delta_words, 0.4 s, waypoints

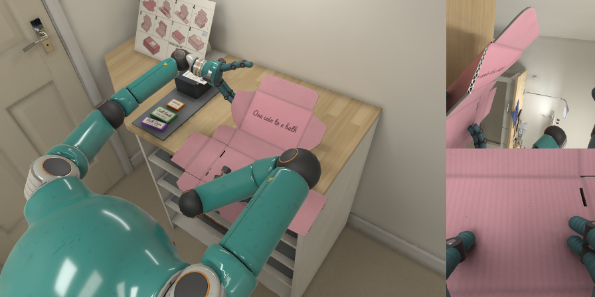R -26 889 660, 53 56 64, 80 -7 -60, 100, tips 0 -58 145, 12 58 147, -12 59 147. L 2 719 923, 88 22 -42, 21 -98 -7, 126, tips 0 84 140, 12 -83 141, -12 -84 140. Base. Camera 913, -7 74 67, 100 10 0

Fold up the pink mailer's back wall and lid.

R right 2 down 13 tipnear 2 open 3t500494500i500501500m500494501 L left 19 up 18 near 58 tipnear 3 cw 14 tipleft 5t500499500i500500500m500505503 B500500500
